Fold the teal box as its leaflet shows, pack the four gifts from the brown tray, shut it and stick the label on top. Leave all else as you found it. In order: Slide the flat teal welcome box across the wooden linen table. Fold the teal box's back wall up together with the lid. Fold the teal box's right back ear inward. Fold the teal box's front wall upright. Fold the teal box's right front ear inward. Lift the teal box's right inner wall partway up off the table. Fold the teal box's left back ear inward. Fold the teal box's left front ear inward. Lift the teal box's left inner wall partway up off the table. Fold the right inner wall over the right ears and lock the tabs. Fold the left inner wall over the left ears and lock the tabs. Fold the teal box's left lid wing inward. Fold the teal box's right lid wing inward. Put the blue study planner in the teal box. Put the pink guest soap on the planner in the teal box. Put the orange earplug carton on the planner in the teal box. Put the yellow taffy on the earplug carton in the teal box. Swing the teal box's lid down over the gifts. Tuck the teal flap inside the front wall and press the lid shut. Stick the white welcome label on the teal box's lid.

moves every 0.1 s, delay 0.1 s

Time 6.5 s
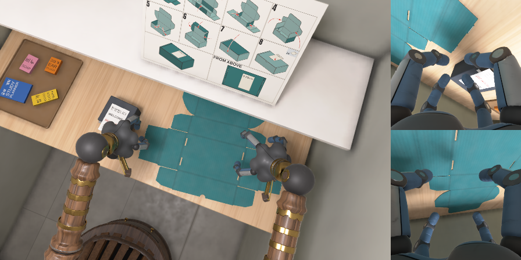C577 R550750286480590538445458572125t500428679i572500679m500572679r428500679e529686160 L441752301516594532460535415048t500536677i531500676m500469676r469500676e395705182

R508501507504506503500 L520503505505517501500
R508502507504507503500 L520503505505517501500i501500500m500499500r499500500
R508502507504507503500 L519504505504518501500
R507501507504506503500e501498504 L519505506504518500500
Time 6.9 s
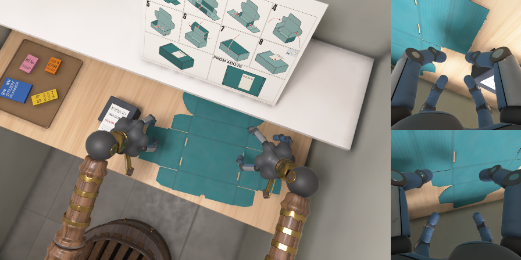C577 R555752290480586547455450574125t500428679i572500679m500572679r428500679e527687161 L452754304524592532436540434059t500539679i539500679m500461679r460500679e396705185

R507501507504506503500 L519506506505518500500
R508502507504507503500 L519506506505517501500
R508502507504507503500 L520506506504517501500
R508501507504506503500 L520506506504518500500
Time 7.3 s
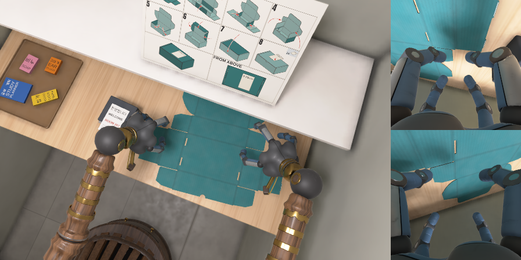C577 R559753294480582553466443575125t500428679i572500679m500572679r428500679e527687162 L461757307530590531420542456059t500539679i539500679m500460679r460500679e396704191

R507501507504506503500 L519507506505518501500
R506501506504506502500 L519507506505518501500e509491515
R505501505503505502500 L518505505504516500500
R503500503502504501500 L516504504503514500500
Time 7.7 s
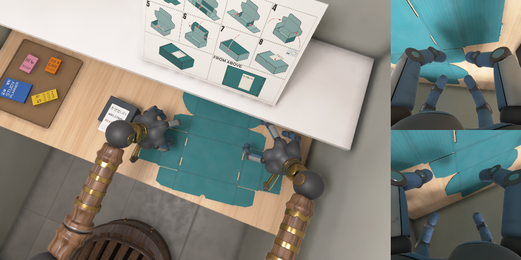C577 R562754297481578559475438574125t500428679i572500679m500572679r428500679e526688163 L471760310536589527411542483059t500539679i539500679m500460679r460500679e399701197

R501499501501502500500 L510502503502509500500
R499499500
hold
L498499499501500500500
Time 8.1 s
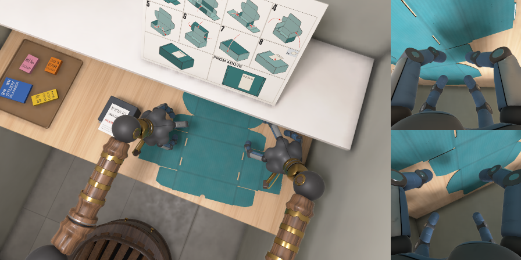C577 R564755299483577561479436574125t500428679i572500679m500572679r428500679e525688164 L476762312540589524409542496059t500539679i540500679m500460679r460500679e400699201

hold
hold
hold
hold
R497497499 L498499498
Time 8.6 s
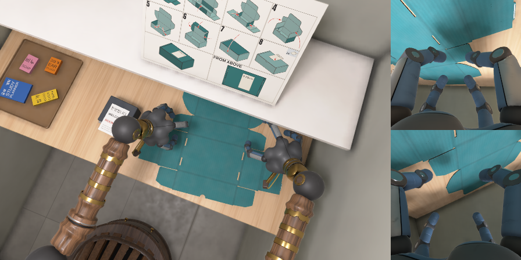C577 R564755299483577561479436574125t500428679i572500679m500572679r428500679e525688164 L476762311540588525409542497059t500539679i539500679m500460679r460500679e400699200

L497499498
hold
hold
L499499500
hold
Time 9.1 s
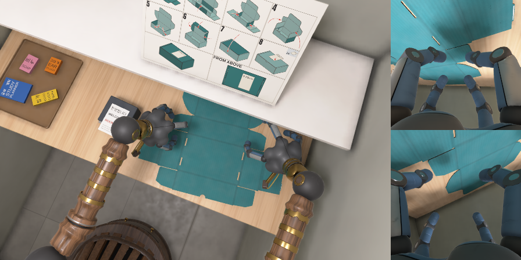C577 R563754298483577561479436574125t500428679i572500679m500572679r428500679e525688164 L476762311540588525409542497059t500539679i540500679m500460679r460500679e400700200

Le498500506
Le491503510
Le488504512
Le489504512
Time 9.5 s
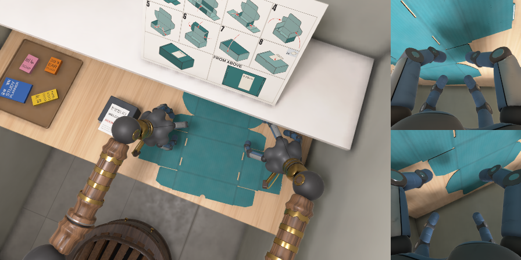C577 R564754299483577561479436574125t500428679i572500679m500572679r428500679e525688164 L476762311539588525409541497059t500539679i540500679m500460679r460500679e398701202

Le489504511
Le489503512
Le489503512
Le490502512
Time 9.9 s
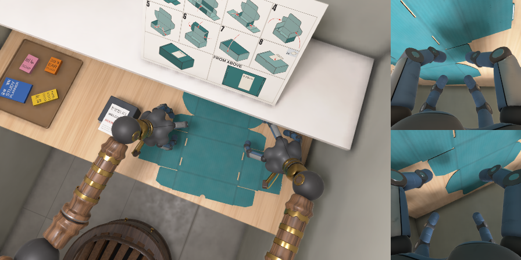C577 R563754299483577561479436574125t500428679i572500679m500572679r428500679e525688164 L476762311539588525409541497059t500539679i540500679m500460679r460500679e392703205

Le491501511
Le493501510
R498498499
hold
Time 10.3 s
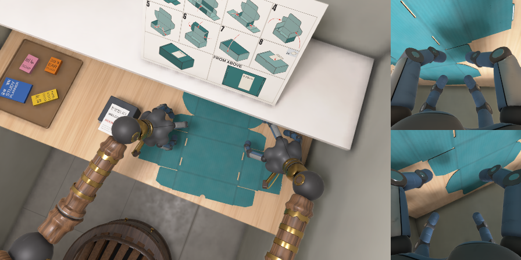C577 R563754299483577561479436574125t500428679i572500679m500572679r428500679e525688164 L476762311539588525409541497059t500539679i539500679m500460679r460500679e387705209

hold
hold
R500505505 L501505505
R502512511 L503512510
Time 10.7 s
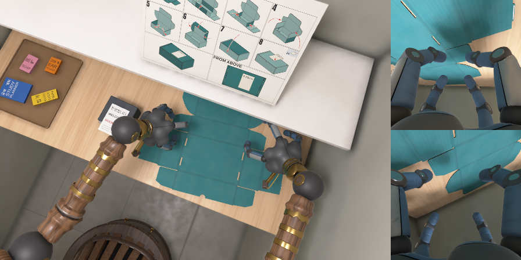C577 R563754299483577561479436574125t500428679i572500679m500572679r428500679e525688164 L476762311540588525409542497059t500539679i540500679m500460679r460500679e386705209

R503518514 L503517514
R503520513 L502519513
R501517507 L501517508
R500513502 L500514502
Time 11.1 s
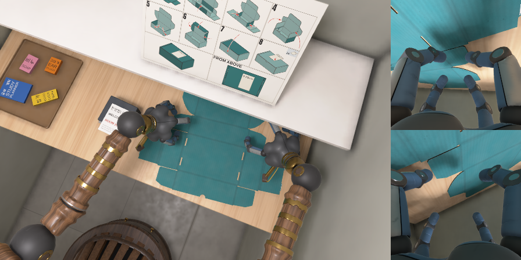C577 R565763305482577561479436574125t500428679i572500679m500572679r428500679e525685173 L478770317540588525409542497059t500539679i540500679m500460679r460500679e389702214

R498511499 L499511499
R498509498 L498510499
R498505498 L498506500
R498502499t500498500 Lt500502501
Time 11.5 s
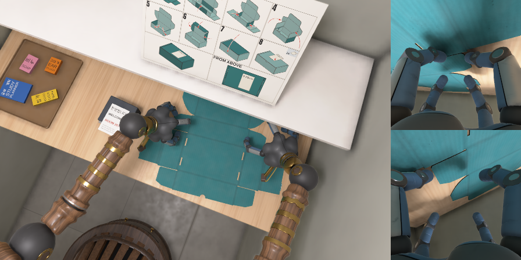C577 R565768305483577562479436574122t500430679i572500679m500572679r428500679e523684176 L478775318540588525409542497057t500537678i540500679m500460679r460500679e389701215

Lt500503501
Rt500496500 Lt500504502
R497501499 L499501498t500505502
R494500494t500495500 L499501494t500506502
